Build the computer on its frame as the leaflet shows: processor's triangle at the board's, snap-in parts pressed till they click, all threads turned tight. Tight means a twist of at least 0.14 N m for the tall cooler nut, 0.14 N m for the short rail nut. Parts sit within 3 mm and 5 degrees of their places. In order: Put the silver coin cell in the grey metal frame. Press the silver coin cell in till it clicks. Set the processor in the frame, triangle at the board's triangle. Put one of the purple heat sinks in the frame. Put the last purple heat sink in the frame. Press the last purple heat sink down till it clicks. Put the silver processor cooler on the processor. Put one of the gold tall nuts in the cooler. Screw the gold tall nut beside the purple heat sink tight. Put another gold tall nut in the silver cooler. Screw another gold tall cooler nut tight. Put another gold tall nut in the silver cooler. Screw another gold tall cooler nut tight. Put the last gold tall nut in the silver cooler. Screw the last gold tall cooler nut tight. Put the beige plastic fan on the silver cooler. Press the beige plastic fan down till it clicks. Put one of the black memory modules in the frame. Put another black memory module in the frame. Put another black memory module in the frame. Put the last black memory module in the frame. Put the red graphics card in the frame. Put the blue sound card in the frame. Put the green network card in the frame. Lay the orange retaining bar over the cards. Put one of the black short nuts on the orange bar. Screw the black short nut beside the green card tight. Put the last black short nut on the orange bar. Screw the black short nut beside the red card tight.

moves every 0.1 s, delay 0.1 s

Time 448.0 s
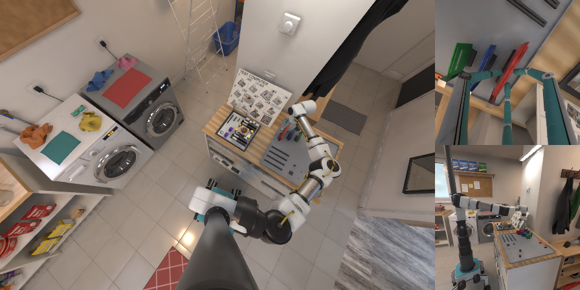C568 R631751379500600500417500556029t500480700i519511700m482511700e624670287

Rt500506500i494497500m505497500
Rt500506500i494497500m505497500
Rt500501500i495497500m505497500
Rt500500499i500499499m506496499
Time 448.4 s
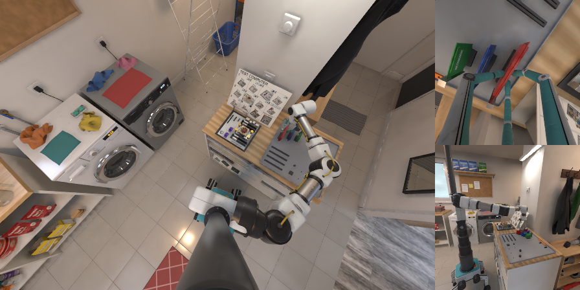C568 R631751379500600500417500556018t500485701i513509700m487509700e625670287

Rm506496499
Rm506496499
hold
Rm505495499
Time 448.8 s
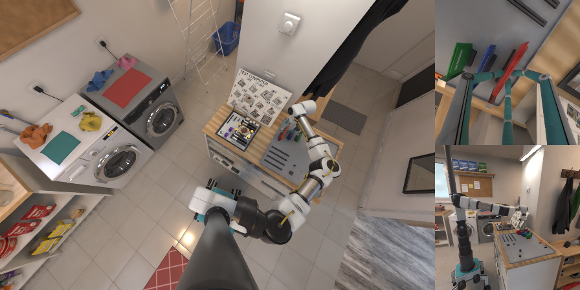C568 R631751379500600500417500556016t500484700i513508699m491507700e624670287

Rm506495499
Rm506495499
Rt500507498i493496498m508493496
Rt500516494i482489493m518487490
Rt500525490i473484487m528481483
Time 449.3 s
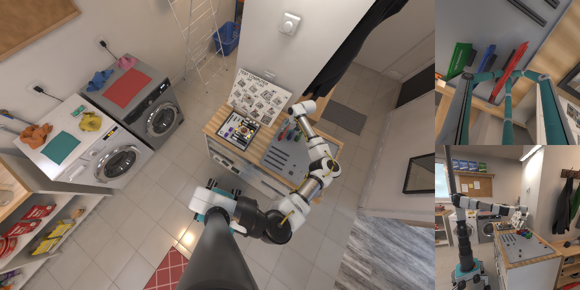C568 R631751379500600500417500556011t500484700i510507699m495506700e625670287

Rt500526489i475484486m527480483
Rt500525490
Ri477484487
hold
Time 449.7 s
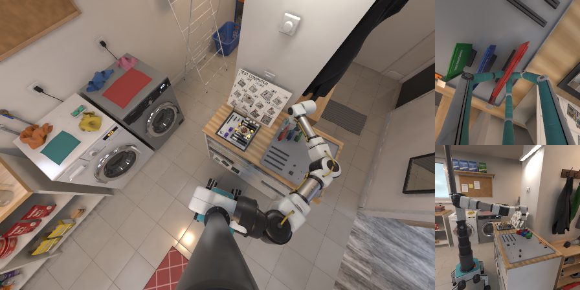C568 R631751379500600500417500556006t500486699i506506697m498506699e625670287

hold
hold
hold
R498497499
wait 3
R499485500
R498471500
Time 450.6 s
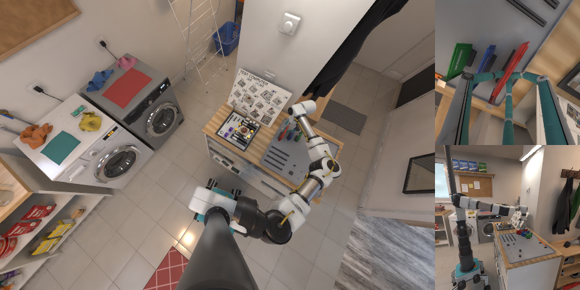C568 R630751379500600500417500556006t500486699i506506697m498506699e625670287

R493454501
R484447503
R466450508
R449459514e487483520
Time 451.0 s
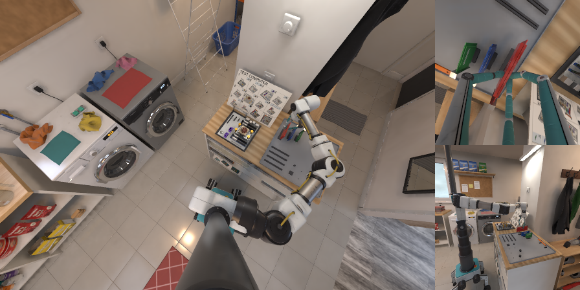C568 R629739380500600500417500556006t500486698i506506697m498506698e625665287

R435471518499500499500e480488525
R430479520e475491530
R427485520e471496532
R427486520499501500500e468496531
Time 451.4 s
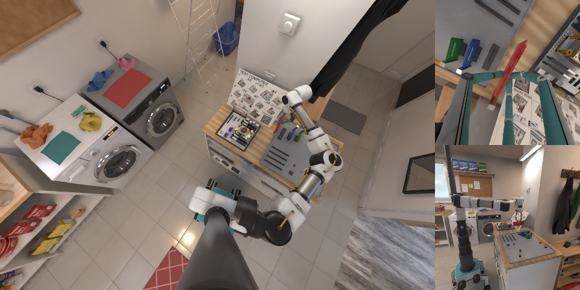C568 R609728386501600500417501556006t500486698i506506697m498506698e620660294

R427486520e464496533
R427486519499501500500e461493533
R427487519
R427486520
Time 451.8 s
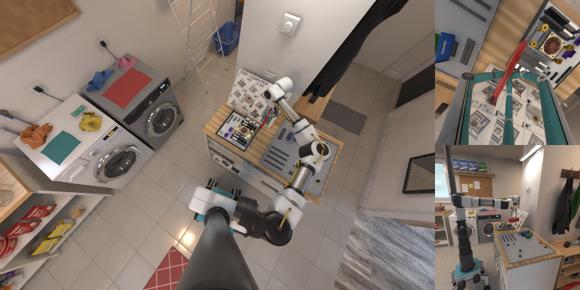C568 R585723393501600498418502557006t500486698i506506697m498506698e608659306

R428487520500500499500
R427486520
R427486519499500499500
R427487519e433486526
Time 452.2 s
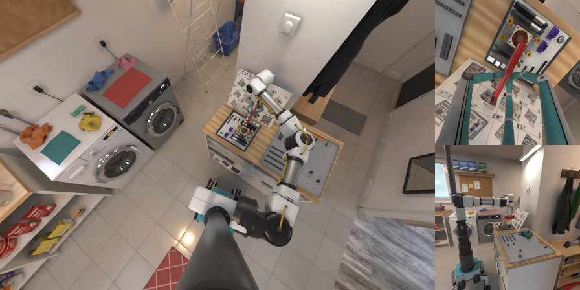C568 R560719400502600498418503557006t500486698i506506697m498506698e591656316

R428495519
R432507518500501499500
R447529514t500524491m525478484
R465547509
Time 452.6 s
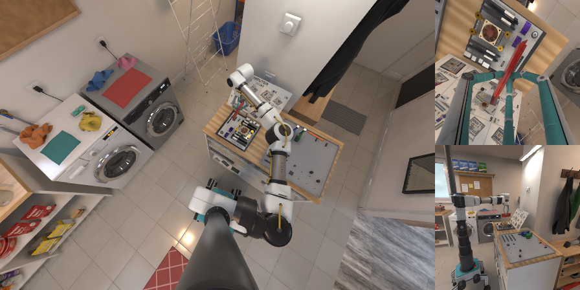C568 R536717408502600496418504557006t500486698i506506697m498506698e568653324

R483554504
R494551500
R499541499
R500531498
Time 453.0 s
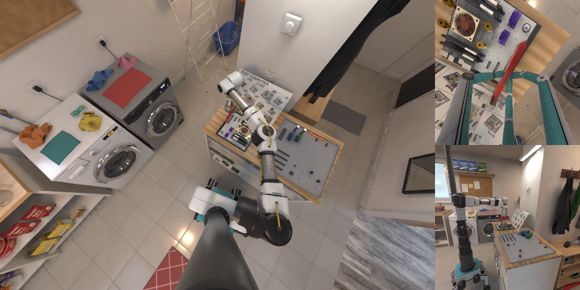C568 R528734410503600496419505558006t500486699i506506697m498506698e556661325

R500518498
hold
hold
hold
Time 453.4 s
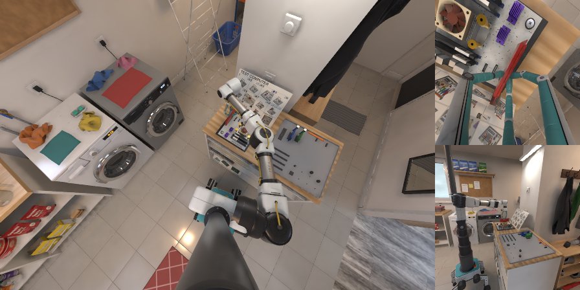C568 R528743410503600496418504558006t500486699i506506697m498506698e555666325

hold
hold
Ri476485487
R499499498
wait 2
R500499498501501500500
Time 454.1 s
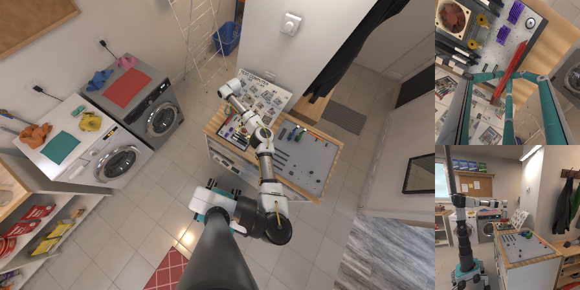C568 R528743410503600497418504558006t500486699i506506697m498506698e555666325

R501501499501504499500e501498499
R503502500502506499500
R502503500
R501503499
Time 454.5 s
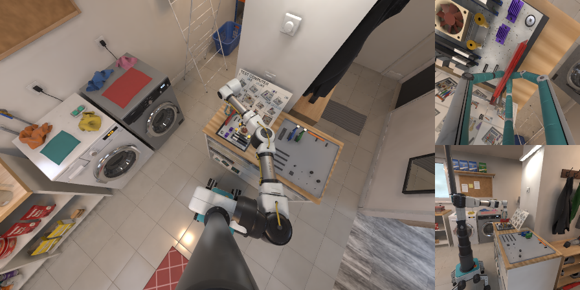C568 R528744411504600498421504561006t500486699i506506697m498506698e556665325

R499503498
R499503498
R498504498
R498505498
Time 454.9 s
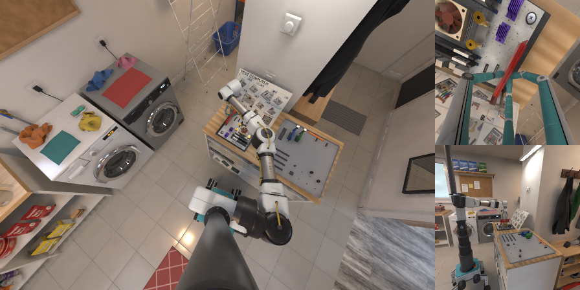C568 R529745411504600499422504562006t500486699i506506697m498506698e557666325

hold
hold
R498498497500500500500i477484488m526480484
hold
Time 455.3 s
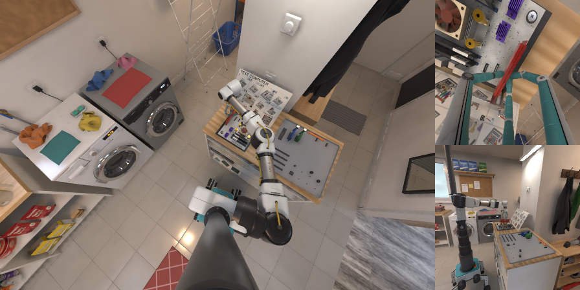C568 R529746411504600499422504562006t500486699i506506697m498506698e556666325

hold
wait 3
R498499497
R498497497
R498494497
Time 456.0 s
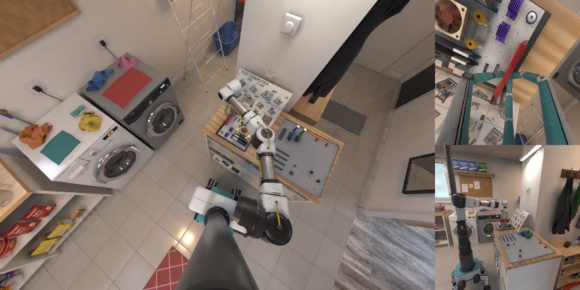C568 R529745411504600499422504562006t500486699i506506697m498506698e557666325

R497494496501501499500i477484488
R495495495502501498500
R495498494503502497500
R497501495
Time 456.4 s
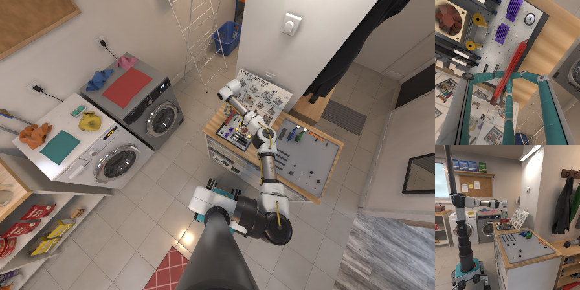C568 R528744410505600500422504563006t500486699i506506697m498506698e559666324

R498502497
R499503498
R499504499
R499504498
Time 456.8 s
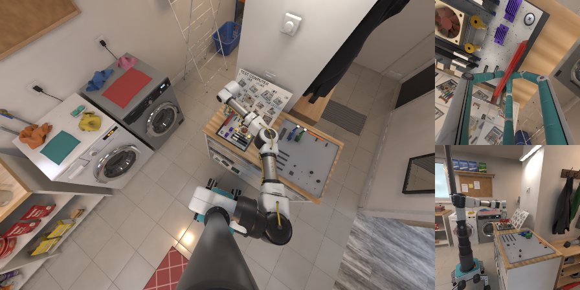C568 R528745410506600501423504564006t500486699i506506697m498506698e561667324

R499504498
hold
hold
R499499499
hold
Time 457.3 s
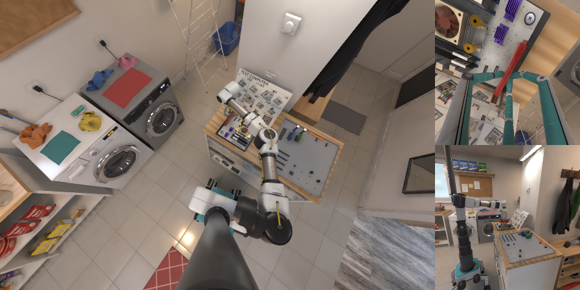C568 R528746410506600502423504564006t500486699i506506697m499506698e561667324

hold
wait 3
R498498498
R498495498
R499493499
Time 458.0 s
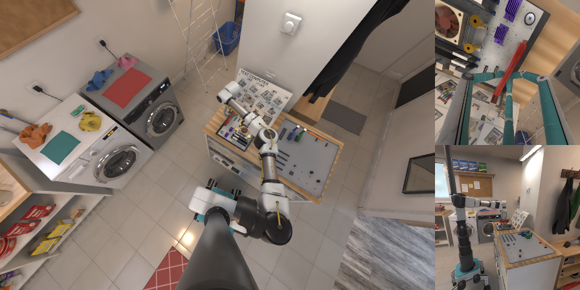C568 R528745410506600501423504564006t500486699i506506697m499506698e561667324

R500494500502500499500
R502496501504499497500
R502498502505499496500
R502500502504500496500
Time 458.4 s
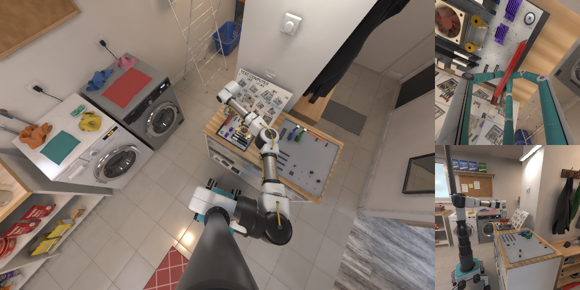C568 R528744410507600503423504564006t500486699i506506697m499506698e562667324

R500501501503500498500
R499503500
R500503499
R500503498
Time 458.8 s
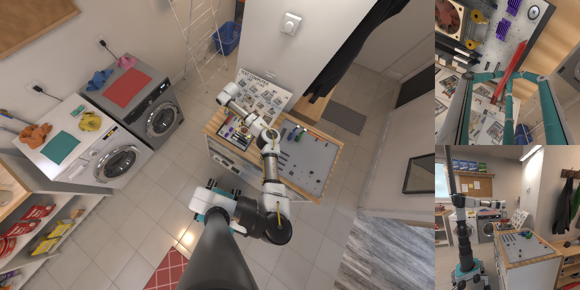C568 R529745411511599507423504564006t500486699i506506697m499506698e564668324

R499503499
R499502499
hold
hold
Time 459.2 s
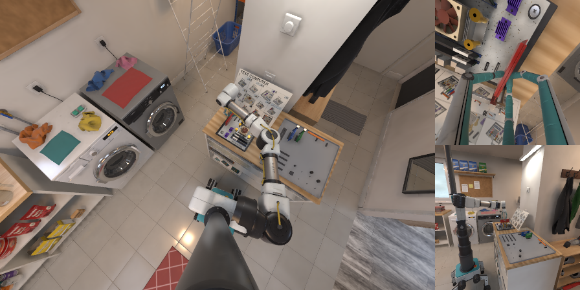C568 R529746411510599507423503563006t500486699i506506697m499506698e564668324

hold
R499499499
R499496499
R499494499
R499493498499500500500
R497494498497500502500
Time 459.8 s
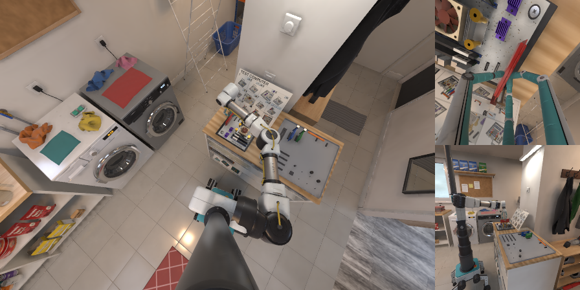C568 R529745411510599507423503563006t500486699i506506697m499506698e564668324

R495496497495501503500
R495499498496501503500
R497502498
R499503498
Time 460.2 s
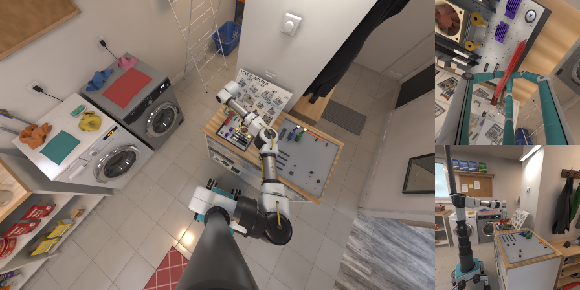C568 R528744410508600503423504564006t500486699i506506697m499506698e561667324

R499504498
R498505498
R497506498
hold
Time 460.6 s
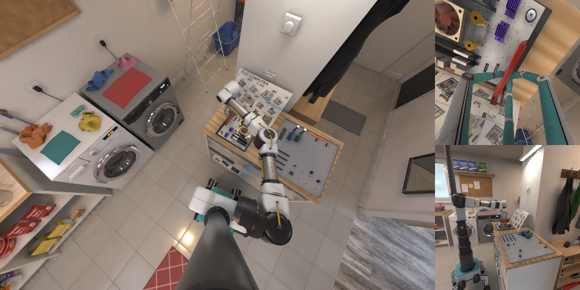C568 R528745411507600503423504564006t500486699i506506697m499506698e560668324

hold
hold
R498501498
R498499498
R498496498
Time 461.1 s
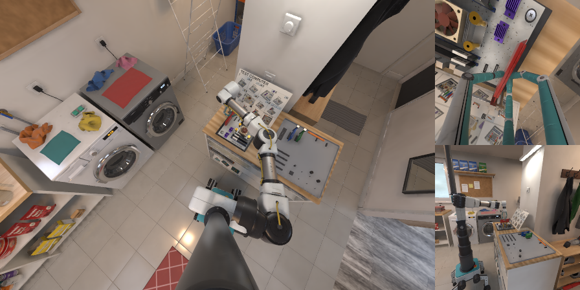C568 R528746411507600503423504564006t500486698i506506697m499506698e560668324

R497494498
R498493498499499501500
R500493499497499503500
R502496499496500505500
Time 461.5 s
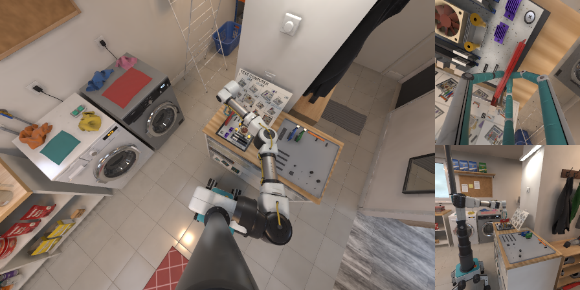C568 R528744410506600502423504564006t500486699i506506697m499506698e560667324

R501500499
R501503499
R499503499500500501500
R499503499
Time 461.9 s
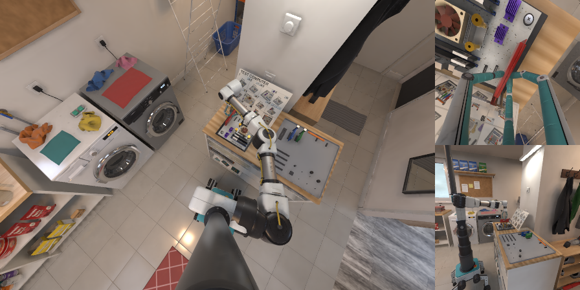C568 R528745410502600499423503564006t500486699i506506697m499506698e559667324

R499504498
R499504498
hold
hold
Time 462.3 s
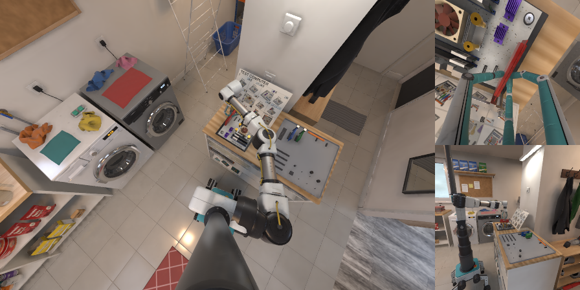C568 R528746411502600499423502564006t500486698i506506697m499506698e559668325

R499501499
R499499499
R499497498
R499494498
R499493498501500499500
R498493498505500496500
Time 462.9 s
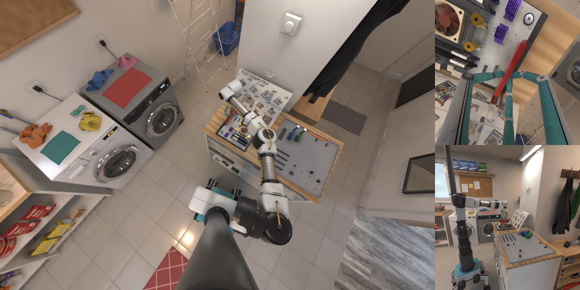C568 R528745410502600499423502564006t500486699i506506697m499506698e559667324

R498497497507500495500
R498500497e512500499
R499502498
R499503499
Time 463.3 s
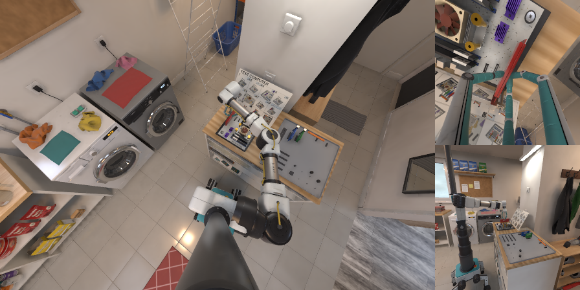C568 R528744410506600505423502564006t500486699i506506697m499506698e564668324

R498504499
R498505498
hold
R499503499
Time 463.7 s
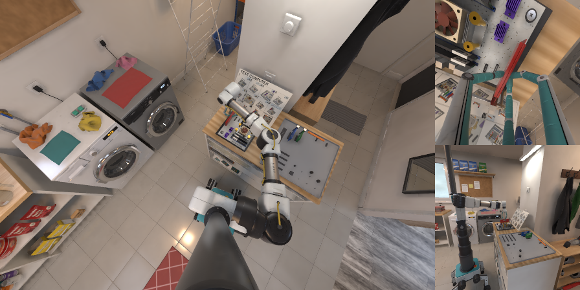C568 R528745411506600505423502564006t500486699i506506697m499506698e564668324

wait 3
R499501499
R499500499499500500500
R499500500498500501500
R500500501497500502500
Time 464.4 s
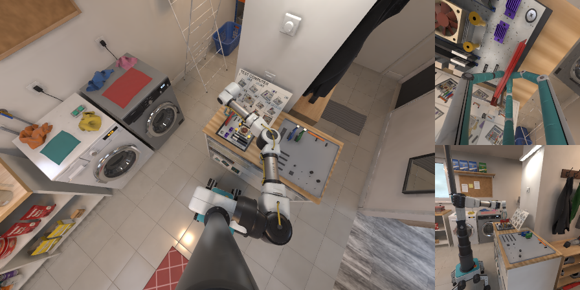C568 R528746411506600505423502564006t500486699i506506697m499506698e564668324

R500501502496500502500
R501502503496500502500
R501503503495501502500
R502503504496501502500
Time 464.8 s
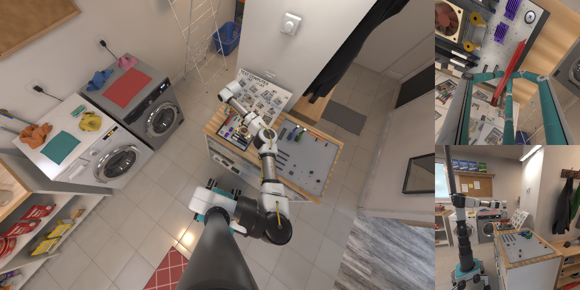C568 R528746411504600500423503564006t500486699i507506697m499506698e559667325

R502503503497500501500
hold
R500499499501500499500
R500500498502500499500
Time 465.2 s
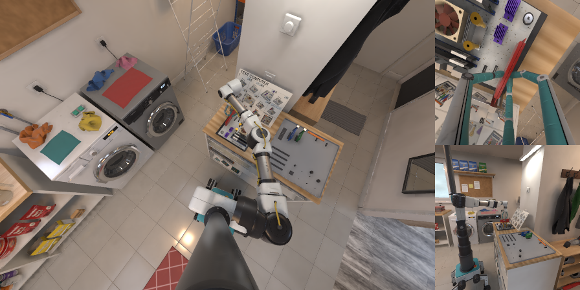C568 R529746412502600496423504564006t500486699i507505697m500506698e551666326

hold
hold
hold
hold
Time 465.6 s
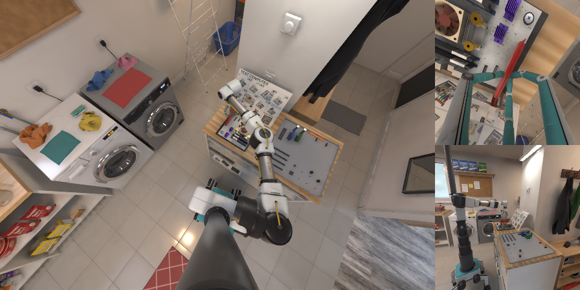C568 R528746411503600498423504564006t500486699i507505697m500506698e555667325

R500500499501500500500
R500500498
hold
R499501498
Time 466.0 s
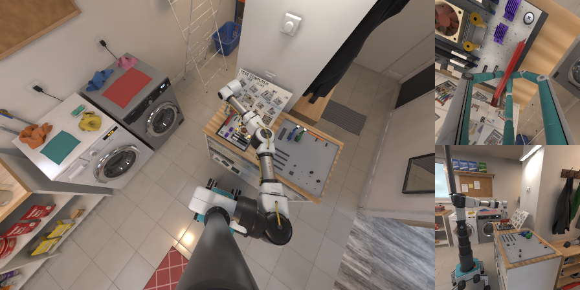C568 R528746411503600498423503564006t500486699i507506697m499506698e557667325

hold
R498500498
hold
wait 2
R498501498
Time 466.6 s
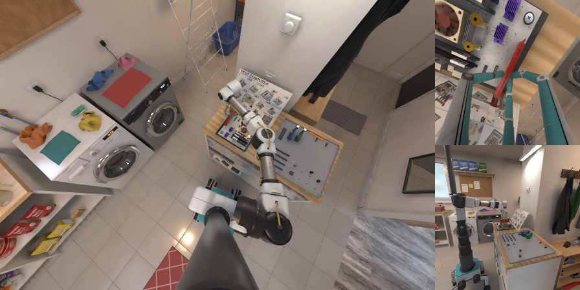C568 R528746411503600499423503564006t500486699i507506697m499506698e557667325

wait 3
R498500497
hold
hold
R497501496
hold
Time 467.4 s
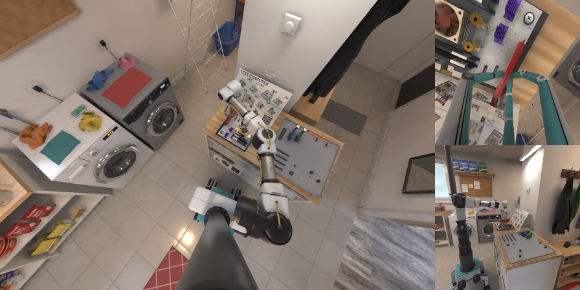C568 R528746410503600499423503564006t500486699i507506697m499506698e558667324

R497500496
R497500496500500500500
hold
hold
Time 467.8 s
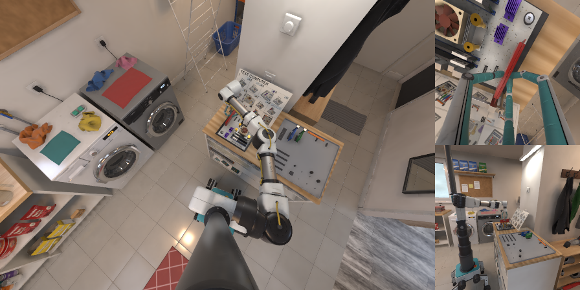C568 R528746410503600499423503564006t500486699i506506697m499506698e559667324

hold
R497501497
hold
R498502497
hold
R498502498
